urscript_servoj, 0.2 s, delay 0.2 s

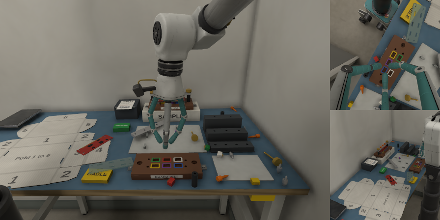R joints 59 104 -92 130 -103 56 -156, 228 -379 134, 5 9 -99, 100 7 5, 20, tips 0 -16 199, 14 8 200, -14 8 200. Torso joints 530. Base. Camera -220 -435 435, 91 11 -41, 10 -99 -4
servoj([1.0251, 1.8135, -1.6133, 2.2634, -1.7997, 0.9704, -2.7188])
rq_move(226)
set_thumb([0.000, -0.016, 0.199])
set_index([0.014, 0.008, 0.200])
set_middle([-0.014, 0.008, 0.200])
set_torso([0.530])
set_base([0.000, 0.000, 0.0000])

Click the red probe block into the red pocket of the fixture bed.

servoj([1.0036, 1.8254, -1.6474, 2.2512, -1.8012, 0.9092, -2.7465])
rq_move(225)
set_thumb([0.000, -0.016, 0.200])
set_index([0.015, 0.009, 0.200])
set_middle([-0.014, 0.009, 0.200])
set_base([0.000, 0.000, -0.0001])
